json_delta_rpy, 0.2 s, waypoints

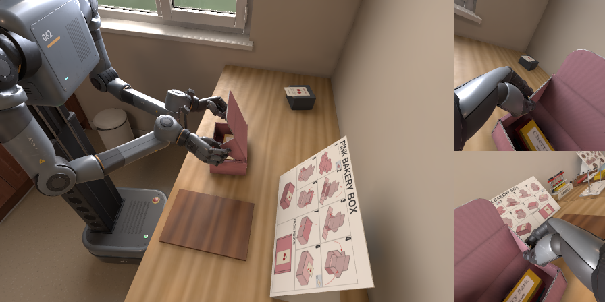R 576 -73 977, 82 36 -45, 41 -91 1, 2, tips 17 39 123, 25 60 126, 6 56 125, -14 60 120. L 582 117 977, 80 -42 -44, -46 -89 0, 2, tips 16 -37 123, 24 -57 126, 6 -54 126, -13 -52 121. Base. Camera 587 -650 1605, 0 67 -74, 100 4 3

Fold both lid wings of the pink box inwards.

{"right": {"position": {"x": -4.1, "y": -1.0, "z": -14.2}, "rotation": {"roll": 0.2, "pitch": 1.1, "yaw": 3.2}, "grip": 0.01, "thumb": {"thumb_x": 0.8, "thumb_y": 10.5, "thumb_z": -3.5}, "index": {"index_x": -1.0, "index_y": -12.3, "index_z": -3.9}, "middle": {"middle_x": 0.0, "middle_y": -4.9, "middle_z": -2.5}, "ring": {"ring_x": -0.2, "ring_y": 0.9, "ring_z": 0.0}}, "left": {"position": {"x": -3.7, "y": 0.4, "z": -15.2}, "rotation": {"roll": -0.1, "pitch": 0.5, "yaw": -3.8}, "grip": 0.00, "thumb": {"thumb_x": 2.2, "thumb_y": -10.0, "thumb_z": -3.0}, "index": {"index_x": -1.5, "index_y": 14.7, "index_z": -5.3}, "middle": {"middle_x": 0.0, "middle_y": 2.3, "middle_z": -1.5}, "ring": {"ring_x": 0.0, "ring_y": 0.5, "ring_z": 0.0}}, "base": {"forward": 0.1, "left": 0.0, "turn_left": 0.0}}
